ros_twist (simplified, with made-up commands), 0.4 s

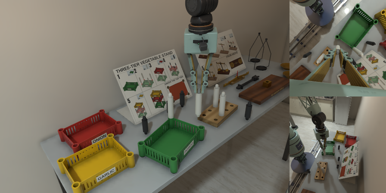R 577 -102 232, 1 -2 -100, 78 63 -1, 14. Base. Camera 21 591 683, 71 -51 -48, -62 -78 -9

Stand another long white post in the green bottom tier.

twist: {linear: {x: -0.092, y: 0.225, z: 0.025}, angular: {x: 0.00, y: 0.00, z: 0.00}}
gripper: {position: 0.001}
cmd_vel: {linear: {x: 0.000, y: 0.000}, angular: {z: 0.000}}
